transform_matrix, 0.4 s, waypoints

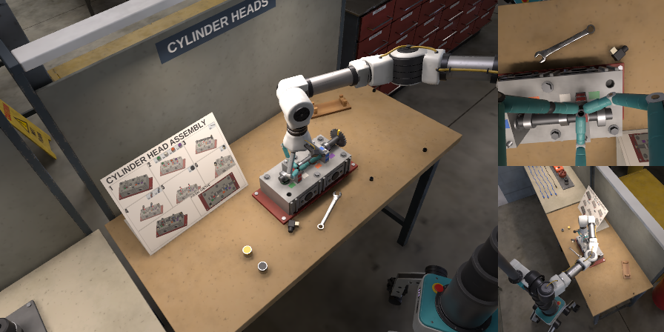R 655 -7 958, 0 0 -100, 90 44 0, 8, tips 0 -10 166, 9 5 166, -9 5 166. Base. Camera 398 783 1952, 32 -58 -75, -92 -38 -10
matrix: -0.440 0.898 -0.002 0.655 0.898 0.440 0.001 -0.007 0.002 -0.001 -1.000 0.958; gripper: 0.008; thumb: 0.000 -0.010 0.166; index: 0.009 0.005 0.166; middle: -0.009 0.005 0.166
base: 0.000 0.000 0.000

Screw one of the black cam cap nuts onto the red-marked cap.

matrix: -0.421 0.907 -0.001 0.656 0.907 0.421 0.002 -0.007 0.002 0.000 -1.000 0.955; gripper: 0.000; thumb: 0.000 -0.004 0.162; index: -0.001 0.000 0.160; middle: 0.001 0.000 0.160
